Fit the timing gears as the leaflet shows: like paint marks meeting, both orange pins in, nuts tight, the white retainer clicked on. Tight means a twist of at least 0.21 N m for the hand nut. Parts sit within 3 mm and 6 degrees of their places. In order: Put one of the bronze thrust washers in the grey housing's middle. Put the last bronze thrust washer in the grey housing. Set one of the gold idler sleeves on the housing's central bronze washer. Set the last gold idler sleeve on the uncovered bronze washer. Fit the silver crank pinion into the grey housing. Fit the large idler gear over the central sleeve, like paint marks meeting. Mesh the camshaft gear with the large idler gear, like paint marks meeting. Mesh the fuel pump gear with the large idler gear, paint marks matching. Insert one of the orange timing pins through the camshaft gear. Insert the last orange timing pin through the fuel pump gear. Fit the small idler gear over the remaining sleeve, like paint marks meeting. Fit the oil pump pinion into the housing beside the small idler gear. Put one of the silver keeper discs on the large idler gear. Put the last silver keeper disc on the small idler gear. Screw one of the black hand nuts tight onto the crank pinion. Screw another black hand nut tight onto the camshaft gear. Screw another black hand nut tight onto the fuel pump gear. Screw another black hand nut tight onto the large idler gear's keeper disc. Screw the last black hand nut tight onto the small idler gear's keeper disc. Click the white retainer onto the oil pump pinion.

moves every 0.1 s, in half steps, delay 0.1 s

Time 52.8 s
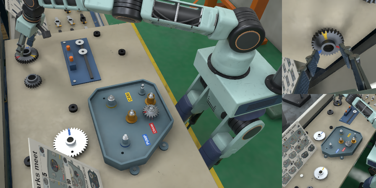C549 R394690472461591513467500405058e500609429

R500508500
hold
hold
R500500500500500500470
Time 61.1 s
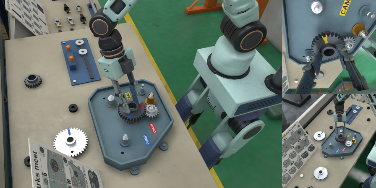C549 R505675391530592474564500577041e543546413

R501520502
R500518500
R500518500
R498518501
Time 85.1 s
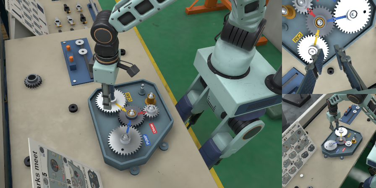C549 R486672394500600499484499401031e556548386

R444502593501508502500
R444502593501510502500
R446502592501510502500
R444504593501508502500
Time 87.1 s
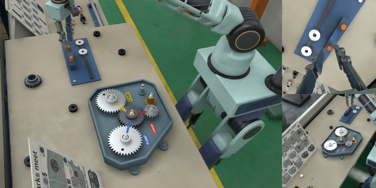C549 R437681477501600500459500409031e507586429

hold
R499514498
R499530498
R499536498
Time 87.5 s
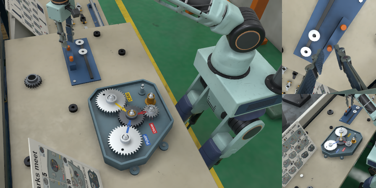C549 R437683476500600500459500409031e507586429

R499530498
R499518498
R500506500
R500500500
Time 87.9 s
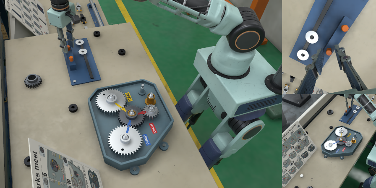C549 R437688476500600500459500409031e506589429

hold
R500500500500500500469
hold
hold
hold
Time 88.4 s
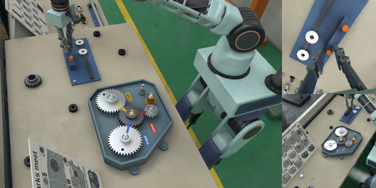C549 R437688476500600500459500409023e506589429

hold
hold
hold
hold
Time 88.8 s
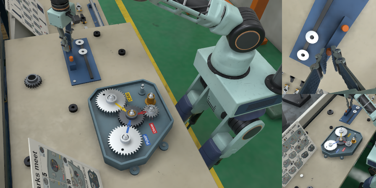C549 R437688476500600500459500409014e506589429

R500474500
R500444500
R500422500e512470493
R499418498e514472495
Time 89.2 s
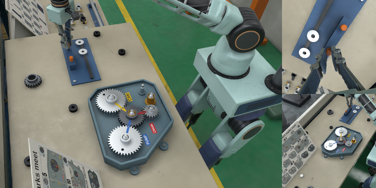C549 R437682476500600500459500409014e507586429

R499448498
R501484502
hold
hold
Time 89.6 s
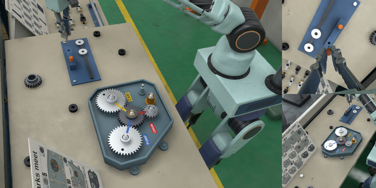C549 R437671476500600500459500409014e509582429

hold
hold
R504480495
R511462485
R529464459
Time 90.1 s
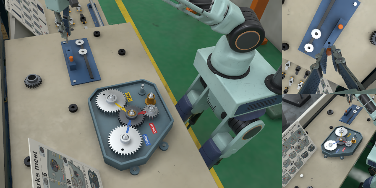C549 R437670476500600500459500409014e509581428

R547480433
R555490420
R558494417e545450432
R558498417
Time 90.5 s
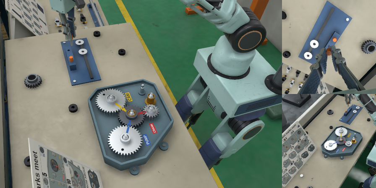C549 R446664463499600500459500409014e517569417

R558500417
R558500417
R558498417
R558498417
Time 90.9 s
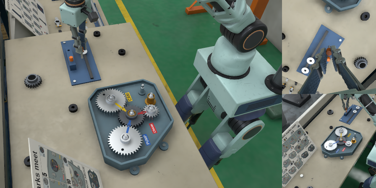C549 R459664445500600500459500409014e529559405

R557500419e556472461
R557500419e556474464
R557502419e555476470
R553516427e544484475
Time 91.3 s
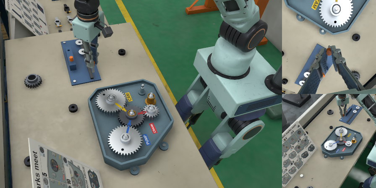C549 R471664426500600500459500409014e542551396

R544532438499500498500e526494478
R526542461e503506483
R509542486
R502528499
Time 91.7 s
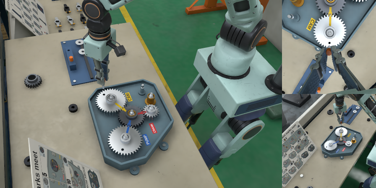C549 R481670413500600500459500409014e548550391

hold
hold
hold
R499510498
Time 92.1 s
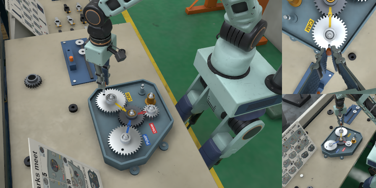C549 R481674413501600499459500409014e547551391

R499522498501500502500
R500526500
R500526500
R500524500
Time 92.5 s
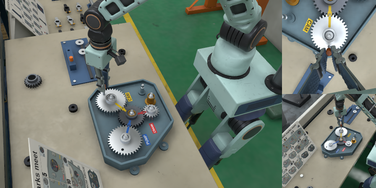C549 R481678412500600500459500409014e545553390

R500524500
R500524500
R500522500
R499512498
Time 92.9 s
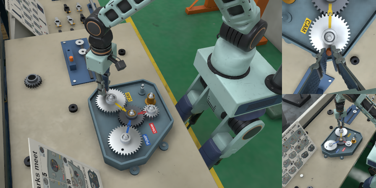C549 R481683413500600500459500409014e542555389

R500504500
hold
hold
R500500500500500500514
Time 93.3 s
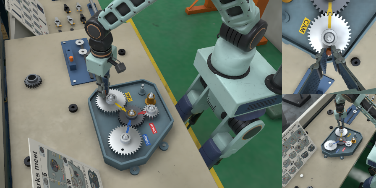C549 R480685412500600500459500409014e541556389

R500500500500500500510
hold
hold
hold
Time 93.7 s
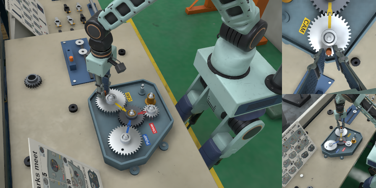C549 R480685412500600500459500409024e541556389

hold
R500478500
R497456502500500500508
R485440516500494500500
R470440537500484500500
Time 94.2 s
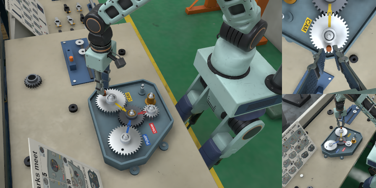C549 R480679413500600500459500409026e543553390

R455462558500476500500e477504527
R443488571500470497500
R437504576500468497500
R437506576500468500500
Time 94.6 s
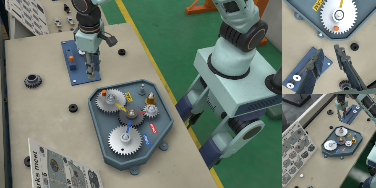C549 R469672426501600500477500403032e539554396

R438504578498468501500
R438504578498468501500
R438506578500466503500
R440506574501468502500
